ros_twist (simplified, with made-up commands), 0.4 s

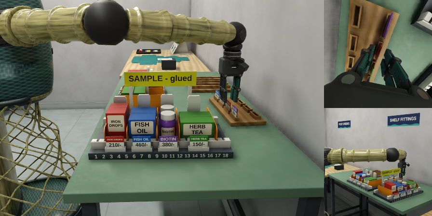R 817 -556 78, 0 0 -100, -97 26 0, 28. Base. Camera 222 -1395 384, 33 88 -33, 93 -36 -1

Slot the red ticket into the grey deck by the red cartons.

twist: {linear: {x: -0.002, y: -0.001, z: -0.037}, angular: {x: 0.00, y: 0.00, z: 0.00}}
gripper: {position: 0.028}
cmd_vel: {linear: {x: 0.000, y: 0.000}, angular: {z: 0.000}}
